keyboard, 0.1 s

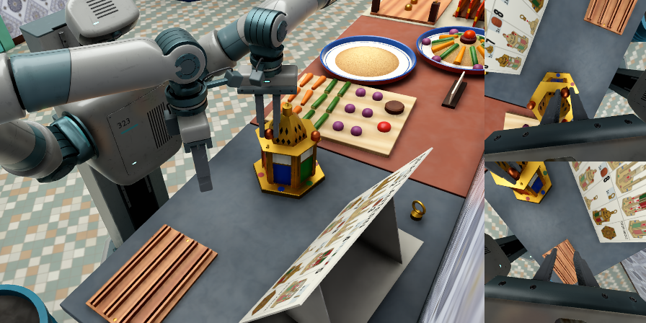R -121 554 576, 0 100 0, 23 0 -97, 42. L 16 609 776, -1 100 0, -99 -1 12, 22. Base. Camera 794, -5 67 74, 100 8 0

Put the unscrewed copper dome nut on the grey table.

L> d20 r1 s1 e2 x6
